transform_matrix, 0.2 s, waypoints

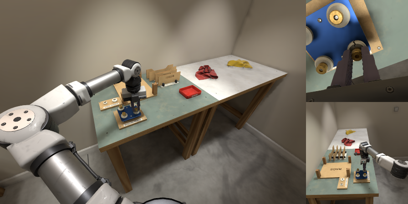R 710 200 76, 1 0 -100, 43 -90 0, 16. Base. Camera 254 17 510, 76 15 -63, 19 -98 0
matrix: 0.905 0.426 0.009 0.710 0.426 -0.905 0.005 0.200 0.010 -0.001 -1.000 0.076; gripper: 0.016
base: 0.000 0.000 0.000

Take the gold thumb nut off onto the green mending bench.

matrix: 0.213 0.977 0.009 0.710 0.977 -0.213 -0.001 0.199 0.001 0.009 -1.000 0.076; gripper: 0.000
